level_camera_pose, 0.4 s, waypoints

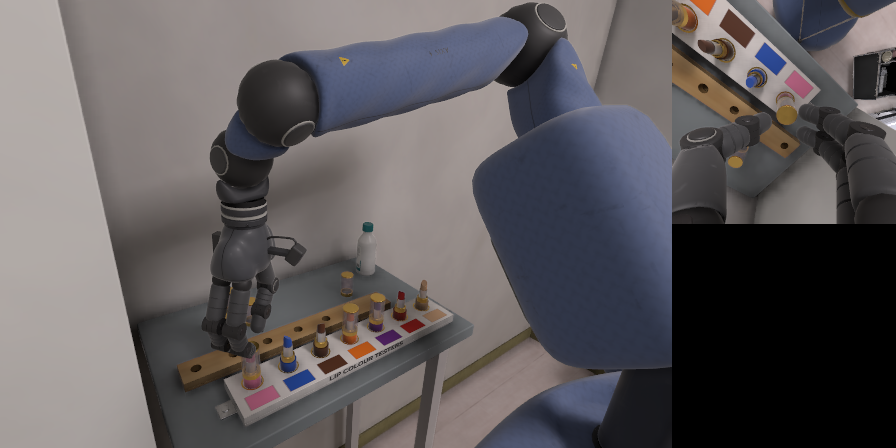R -123 357 456, -3 100 -2, -31 -3 -95, 31, tips 0 -26 175, 15 27 178, -15 27 177. Base. Camera 469, 1 37 93, 100 -2 0
R469589364497600498469497405031t500500500i500500500m500500500 B500500500

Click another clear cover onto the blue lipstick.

R459589379498600499469498405035t500497501i500501501m500501501
